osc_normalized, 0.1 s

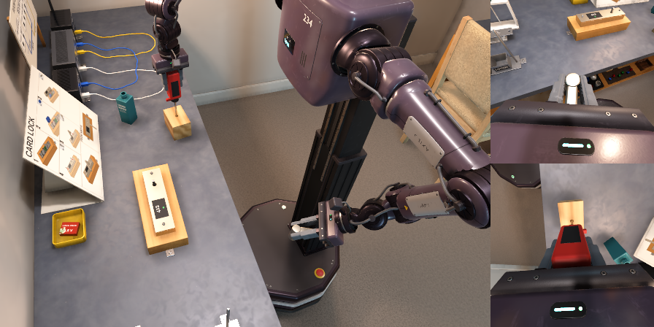R 379 -358 216, 0 0 -100, 99 10 0, 42. L 218 289 180, 73 -38 -57, -46 -89 0, 23. Base. Camera 581 702 1066, -28 -58 -77, -93 37 5

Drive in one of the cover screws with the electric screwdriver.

[0.017, 0.051, 0.120, 0.000, 0.000, 0.000, 0.42, 0.000, 0.000, 0.000, 0.000, 0.000, 0.000, 1.00, 0.000, 0.000, 0.000]
